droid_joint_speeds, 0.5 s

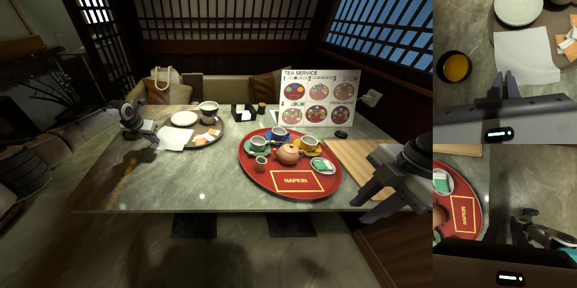R joints 99 85 -92 127 -86 95 -44, 331 -365 136, 0 0 -100, -100 7 0, 30. L joints 76 25 -79 39 77 -56 3, 743 284 29, 46 -9 -88, -19 -98 0, 12. Torso joints 287. Base. Camera 154 -2 514, 75 -1 -66, -2 -100 0

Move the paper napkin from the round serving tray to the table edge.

[0.00, 0.00, 0.00, 0.00, 0.00, 0.00, 0.00, 0.77, -0.04, -0.02, 0.01, -0.03, -0.01, 0.04, -0.01, 0.90, 0.000, 0.000, 0.000, 0.000]
